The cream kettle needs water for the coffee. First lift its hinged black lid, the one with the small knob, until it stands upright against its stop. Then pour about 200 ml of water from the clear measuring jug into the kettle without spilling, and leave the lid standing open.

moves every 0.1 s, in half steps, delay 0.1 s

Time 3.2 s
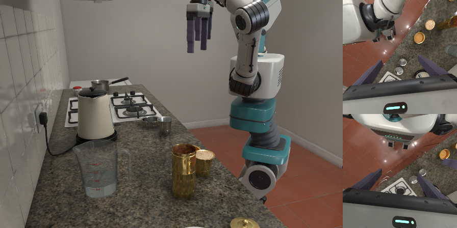C518 R539517589500600500454500411128e595486623 L527525529500600500454500411128e563494474

hold
L496502499501498502500
L492502500503496505500e495508490
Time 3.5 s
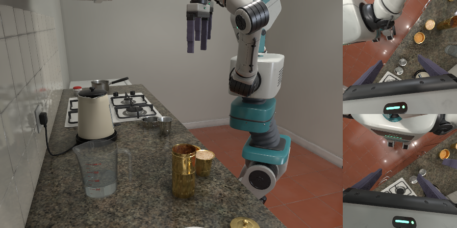C518 R539517589500600500454500411128e595486623 L526525529499600500455500411128e563494474

L484504499507492511500e488518478
L475508501512486516500e493526469
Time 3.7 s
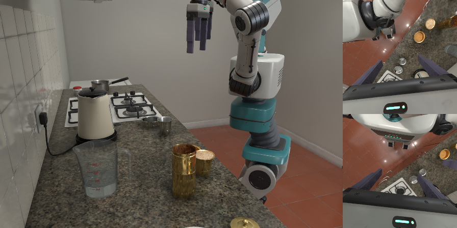C518 R539517589500600500454500411128e596486623 L525526529496600503457500410128e562496472

L466512500518480522500
L456514501523474528500
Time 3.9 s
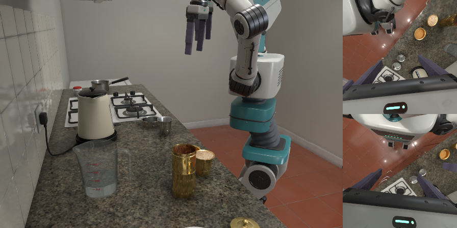C518 R539517589500600500454500411128e596486623 L521527529487599508464503407128e562499468

L448516501528470531500
L443516502534466533500
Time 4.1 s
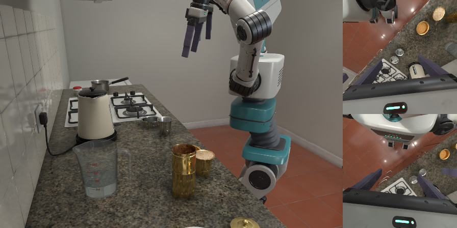C518 R539517589500600500454500411128e596486623 L516529529475595516474509404128e564504462

L441518501539466530500
L441518501541466529500
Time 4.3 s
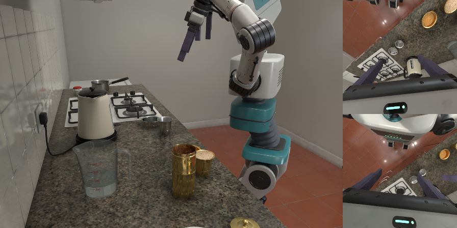C518 R539517589500600500454500411128e596486623 L509531529461588526485521403128e564512456

L441518503545466526500e494586450
L443518504546466520500
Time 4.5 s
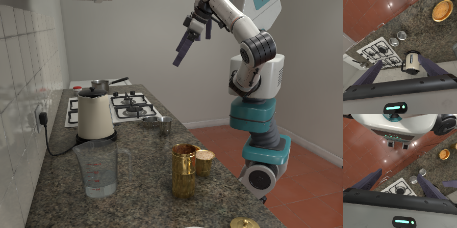C518 R539517589500600500454500411128e596486623 L503533530449579534494536407128e563521450

L444518504547468516500e484594464
L444518504549472512500e490592472
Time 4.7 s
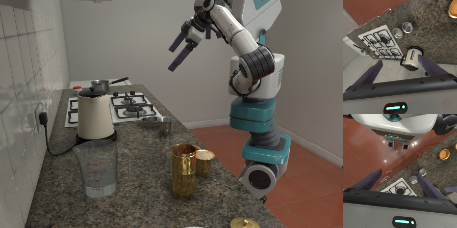C518 R539517589500600500454500411128e596486623 L496535530440568541502553415128e561532446

L448516506549474510500e517574478
L451518504550474507500e549550483
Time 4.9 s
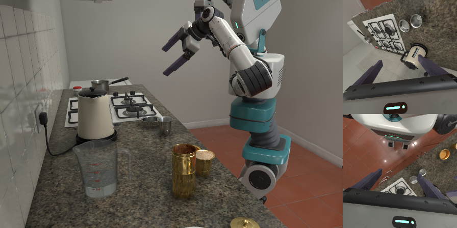C518 R539517589500600500454500411128e596486623 L491537531433558547507568427128e562540444

L449520502551476503500e566530488
L448520499554478499500e561524493
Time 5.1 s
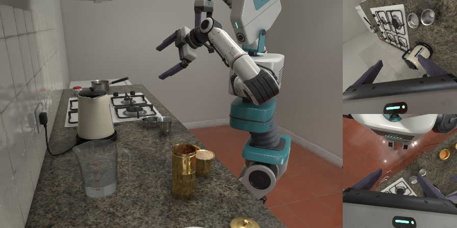C518 R539517589500600500454500411128e596486623 L485539532428547551512581442128e569544442

L446522499555478498500
L446522499554478495500
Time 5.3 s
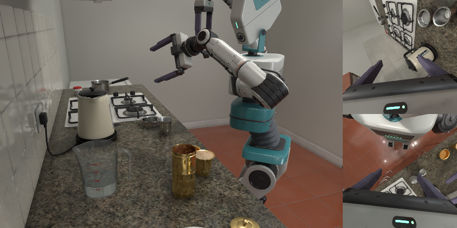C518 R539517589500600500454500411128e596486623 L479541532424536554517591462128e574546442

L447520497552480493500
L447520495551484490500
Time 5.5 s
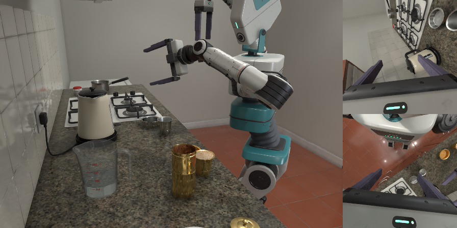C518 R539517589500600500454500411128e596486623 L474543532421527555521596482128e576546442

L447522497550486486500
L447522497551486484500
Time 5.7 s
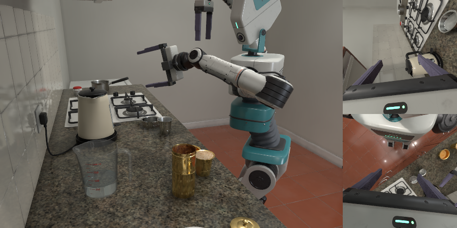C518 R539517589500600500454500411128e596486623 L468545532420521556526597502128e574547442

L447522497551486484500
L445522496551486482500
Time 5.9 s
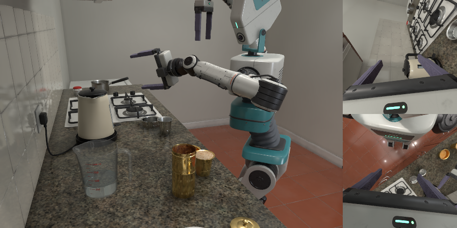C518 R539517589500600500454500411128e596486623 L462548532418515555531593521128e569551442

L439522494552486478500
L435522493554484474500
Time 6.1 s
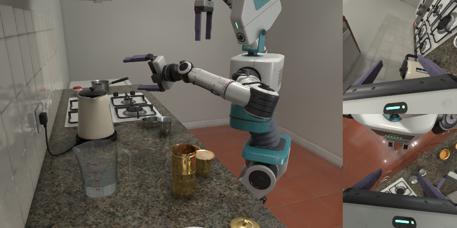C518 R539517589500600500454500411128e596486623 L456550532416511554537584541128e563556442

L434522491552484472500
L430522490552484472500
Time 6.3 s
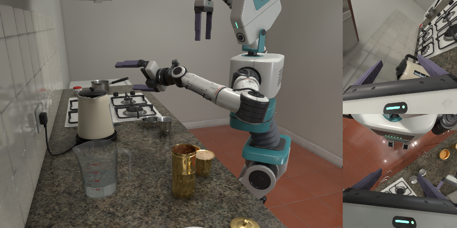C518 R539517589500600500454500411128e596486623 L448553531414509551542570558128e558559443

L429520487553484470500
L427520487551482467500
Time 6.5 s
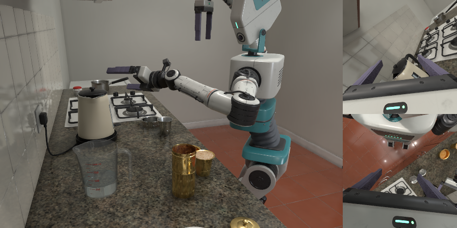C518 R539517589500600500454500411128e596486623 L441555530413509548545552573128e552561445

L427518485547480468500
L432516484542482471500
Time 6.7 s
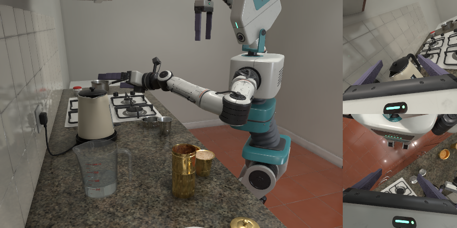C518 R539517589500600500454500411128e596486623 L432557528411511543545532584128e546560447

L440512484535484473500
L452512486530486477500
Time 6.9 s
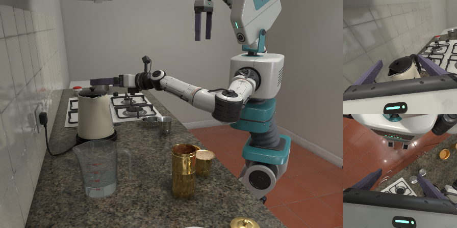C518 R539517589500600500454500411128e596486623 L426558526410515540542515589128e541558448

L465508490522488483500
L475506493514492488500
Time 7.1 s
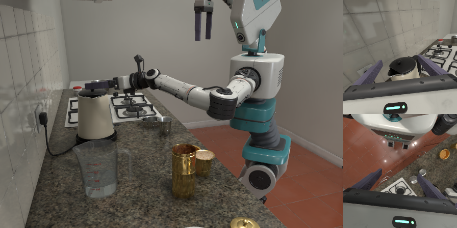C518 R539517589500600500454500411128e596486623 L422559525409518537539504592128e538557450

L485500495508496494500
hold
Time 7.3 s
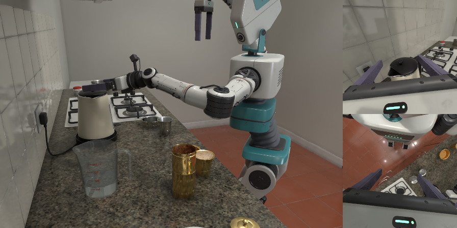C518 R539517589500600500454500411128e596486623 L420559525409519536537500593128e537557450

hold
hold
L496504501500500500460
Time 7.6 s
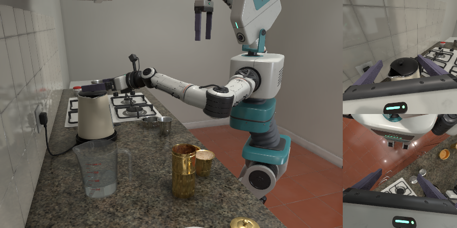C518 R539517589500600500454500411128e596486623 L420559525409519536537500593128e537557451

L488506505500500500460
L478508510500500500460
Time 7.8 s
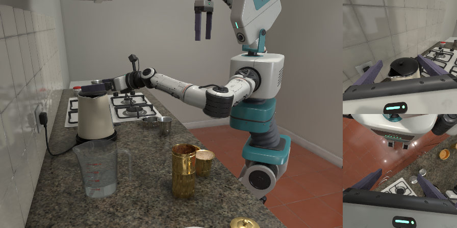C518 R539517589500600500454500411128e596486623 L418560525409519536537500593120e536557451

L471510514500500500460
L469512514500502500460
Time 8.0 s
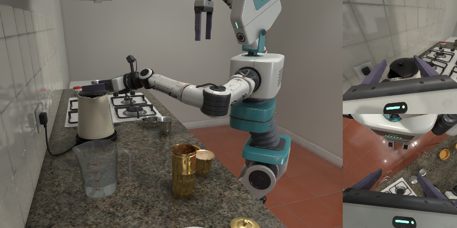C518 R539517589500600500454500411128e596486623 L415561527409519536537500593088e533556453

L471510512500502500460
L476510510500500500460
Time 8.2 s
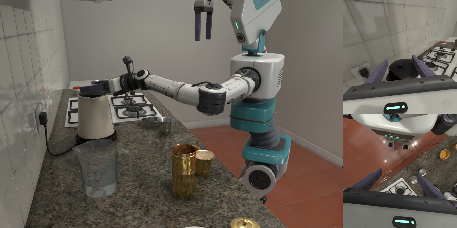C518 R539517589500600500454500411128e596486623 L412562528409519537538500593074e530555454

L481508509500500500470
L488506505
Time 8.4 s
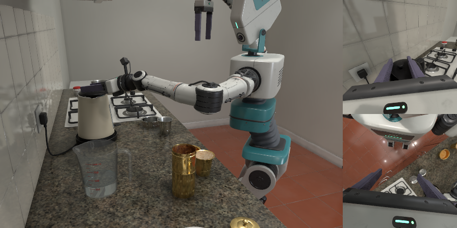C518 R539517589500600500454500411128e596486623 L410563529409519537538500593048e529554456

L493504502
hold
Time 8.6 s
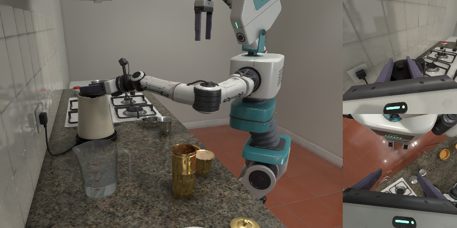C518 R539517589500600500454500411128e596486623 L409564529409519537538500593044e528554456

hold
L500500500500500500460
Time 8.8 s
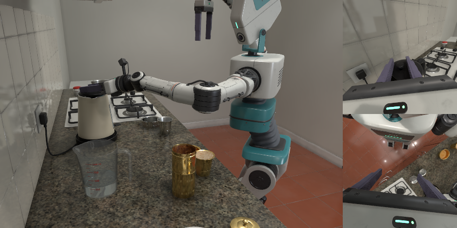C518 R539517589500600500454500411128e596486623 L409564529409519537538500593044e528554456

L500500500500500500460
L500502500498500499476
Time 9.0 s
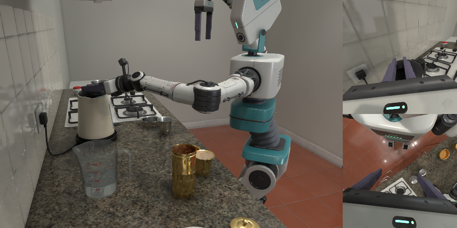C518 R539517589500600500454500411128e596486623 L409564529409519537538500593023e528554456

hold
hold
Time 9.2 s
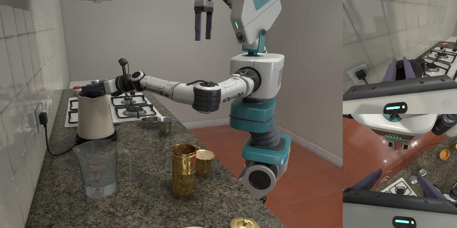C518 R539517589500600500454500411128e596486623 L409564529409519537538500593023e528554456

L498502499496500499500
L498502499494500498500
L498502499490498497500
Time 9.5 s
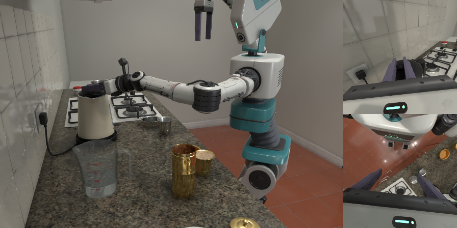C518 R539517589500600500454500411128e596486623 L409564529409519538538500592023e528554456

L500502500487498496500
L501504498483498495500
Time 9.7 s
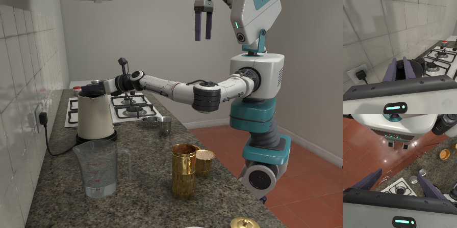C518 R539517589500600500454500411128e596486623 L409564530409520537538502592023e527554456

L501506498483498493500
L499510498489500495500
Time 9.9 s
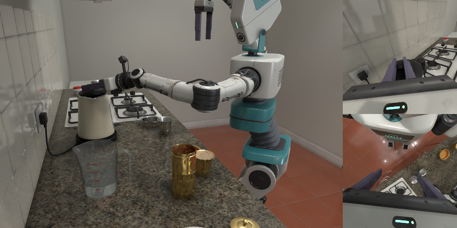C518 R539517589500600500454500411128e596486623 L409563530409524535537507592023e526553457

L499512498491500495500
hold
